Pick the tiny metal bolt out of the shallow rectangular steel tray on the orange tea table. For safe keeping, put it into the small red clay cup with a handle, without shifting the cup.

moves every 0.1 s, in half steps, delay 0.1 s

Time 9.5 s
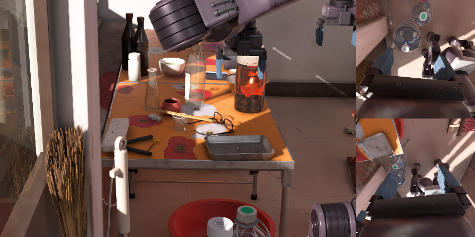C522 R617610675500600500600500502094e703560668 L542617611501600500600499503094e503566534

hold
L501504507
L502508517500500500490
L504520536500498500500
L505532555500496500480
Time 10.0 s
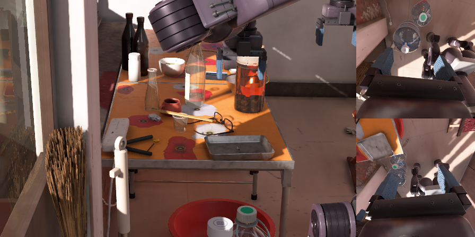C522 R617610675500600500600500502094e703560668 L542619615500600499600500503094e502568538

L509542574500496500500
L511548587500496500474
L513552592500494500500
L512552594502494501491
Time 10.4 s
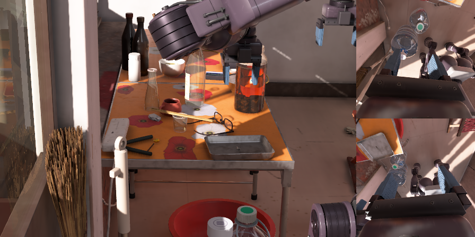C522 R617610675500600500600500502094e703560668 L545629632500600499600500507064e502578556

L510552593502494501500e527562582
L510552593501496498490
L513552592501496498500
L512554594502494501490
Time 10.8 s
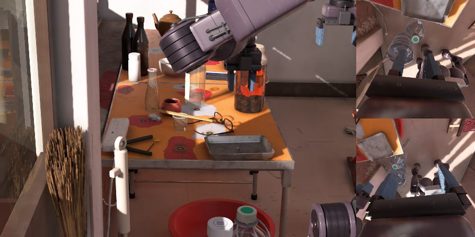C522 R617610675500600500600500502094e703559668 L547639651501600499599499510045e509590573

L510554593502494501500
L511552591500494500495
L510546582
L508538567502496501500
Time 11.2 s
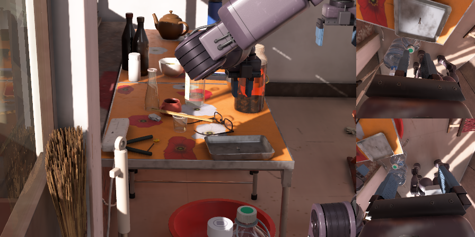C522 R617610675500600500600500502094e703559668 L550650669500600499599500514030e517598589

L505526547
L503516529
L502508514
L502504505
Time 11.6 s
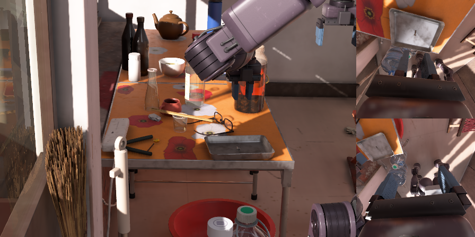C522 R617610675500600500600500502094e703559668 L551654676500600500599500515030e521600595

hold
hold
hold
R500508500e500520500 L499508497498500499500
R499524497497500501500e501558503 L500526496e498524499
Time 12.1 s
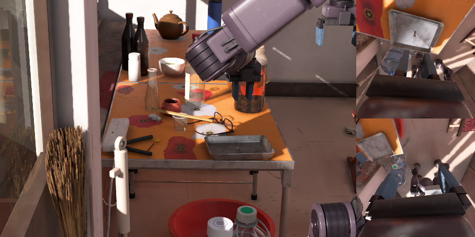C522 R617610675500600500600500502094e703560668 L551654677500600500599500515030e521600595

R499546497496500500500e501596507 L499546493496500500500e496544498
R501560498e499614511 L501558494e494556499
R500562500498500499500e497616510 L499560497498500499500e493556501
R501554498e495608509 L499554497e492552503
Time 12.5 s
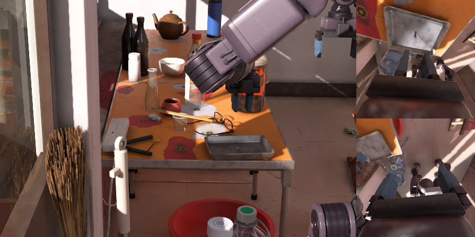C522 R617622674500600497600500503094e703582669 L551666675500600497599500515030e521610595

R500546500e494596511 L500546500e490548502
R500542500e493590510 L500544500e489546503
R500538500e491586509 L500540500e491546504
R500538500e490584506 L499538502e491544504
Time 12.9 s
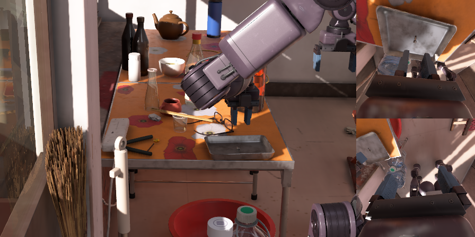C522 R617632674500600497600500502094e702602671 L551676675501600497599500515030e519620596

R499536502e488580505 L500534504502500501500e491542504
R499534502503500499500e487580503 L500534504e491540504
R499530502504500500500e484582496 L501530507502500501500e491540504
R500522504e482578495 L500522509504500500500e490536506
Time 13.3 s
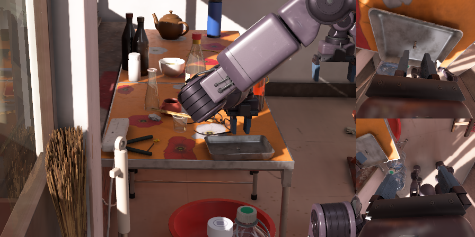C522 R617639674500600499600500502094e699619671 L551683676500600498599500515030e517629597

Re484556492 L500510509e492524503
R499500502503500499500 L499500506
R498496499
hold
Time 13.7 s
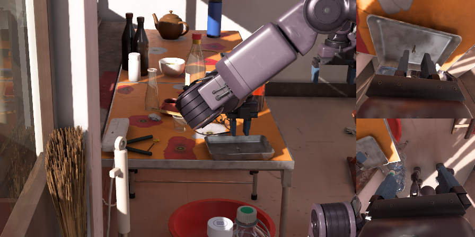C522 R617639675501600501600499502094e697625671 L551683677500600500599500515030e516632598

hold
L501504498
L499514497
L499528497
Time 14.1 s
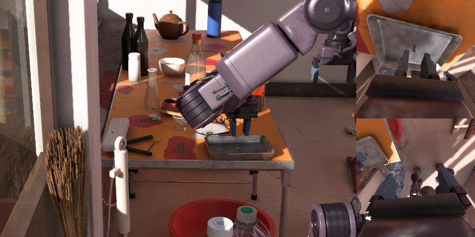C522 R617639675501600500600499502094e697625671 L551684677500600500599500515030e516632597

L498538495
L498542495
L497540496
L498532499
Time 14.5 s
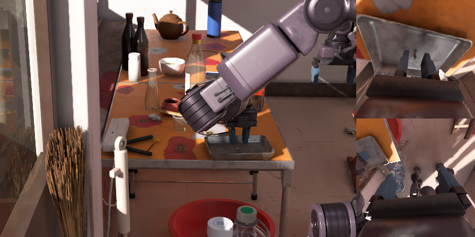C522 R617640675501600500600499502094e697625671 L550692676500600500599500515030e518634596

L500522500
L501514498
L500508500
hold
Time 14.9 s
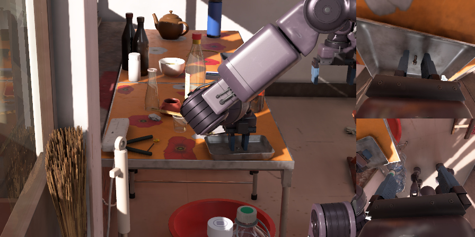C522 R617640675501600500600499502094e697625671 L551696676500600500599500515030e519635596

hold
L500500500500500500470
hold
hold
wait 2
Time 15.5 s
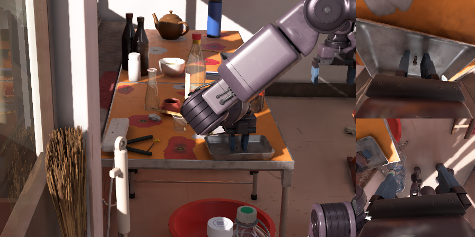C522 R617640675501600500600499502094e697625671 L551696676500600500599500515013e519635596

hold
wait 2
L500488500502500501500
L499472502502498501500
L497444505504498502500
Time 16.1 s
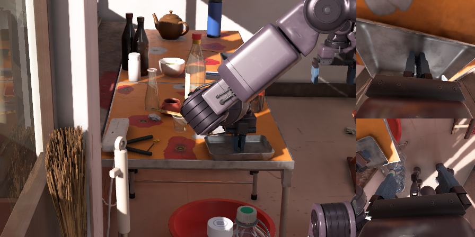C522 R617640675501600500600499502094e697625670 L550694676500600500599500515009e518634596

L495424509504498502500
L490410515506496501500
L484410523506494501500
L472424537510494503500
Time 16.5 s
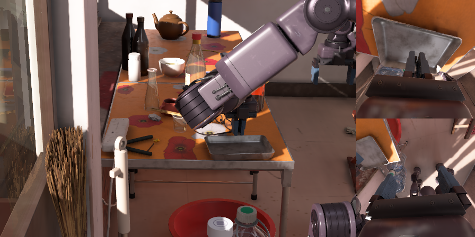C522 R617640675501600500600499502094e697625670 L549678679499600504598500518009e514629598

L462444552512494504500
L448468570515492506500
L439484583517490507500
L433496589519488507500
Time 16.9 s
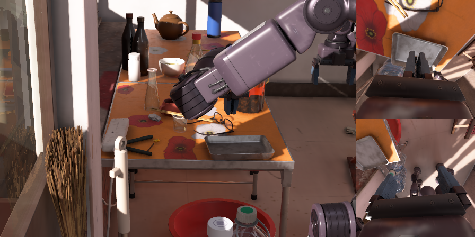C522 R617640675501600500600499502094e697625670 L540668691496599513597501523009e513626604

L432498593519488507500
L431500595519488507500
L429500594519490507500
L430500592519490507500
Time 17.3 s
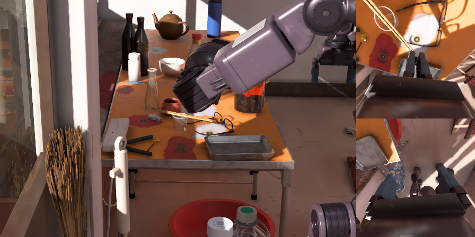C522 R617640675501600500600499502094e697625670 L527668710490596524595502531009e515626615

L430498592520488508500
L432500593520488508500
L432502593519490507500
L432506593519490507500
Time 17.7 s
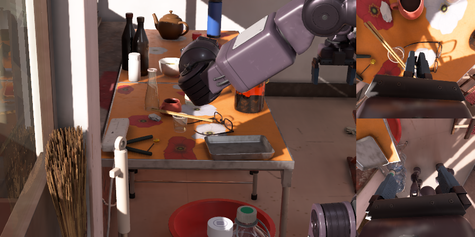C522 R617640675501600500600499502094e697625671 L513667729483592536592502539009e520625628

L434510588519490507500
L446518573515490506500
L457524557511492506500
L474522538507496504500
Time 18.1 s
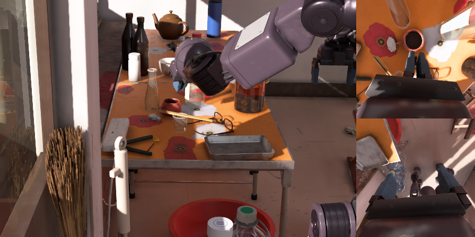C522 R617640675501600500600499502094e697625670 L501670746478587544589500545009e527622642

L484514523505498503500
L493508510
L495504504
L499502502
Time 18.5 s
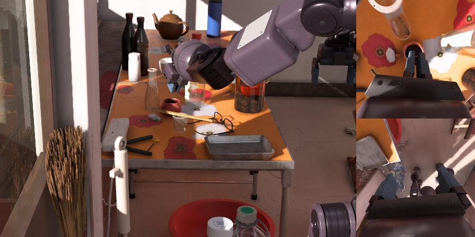C522 R617640675501600500600499502094e697625670 L498672750475585547588500547009e529621645

hold
hold
hold
L498512504
L494526508
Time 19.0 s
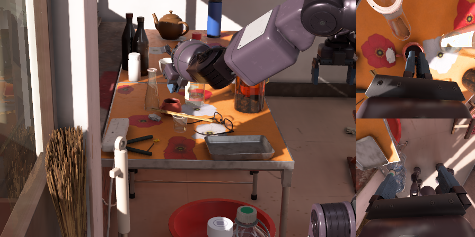C522 R617640675501600500600499502094e697625670 L498673751475585547588500547009e530621646

L494538511
L495542509
L497540505
L496534503
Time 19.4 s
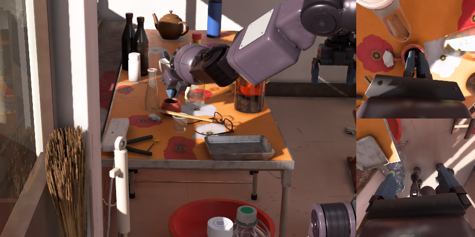C522 R617640675501600500600499502094e697625670 L496680753476585547588500547009e534620651

L500526500
L502516501
hold
L498502499
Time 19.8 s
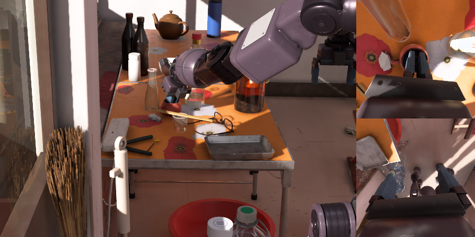C522 R617640675501600500600499502094e697625670 L496685753475585547588500547009e537620654

hold
hold
L500500500500500500510
L500500500500500500505
hold
